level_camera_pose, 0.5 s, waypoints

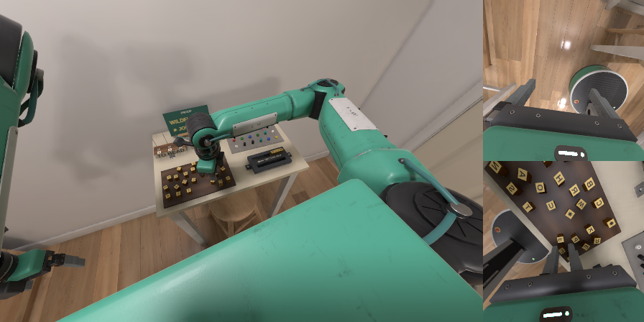R -96 491 307, 1 100 0, 10 -1 100, 20. L -502 527 16, 0 100 0, 91 0 41, 110. Base. Head -24 53. Camera 560, 0 80 60, 100 0 0
R476623327501600500510499600020 L375632254500600500591500541110 B500500500 E500500

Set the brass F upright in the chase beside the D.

R474626326501600500510500599020
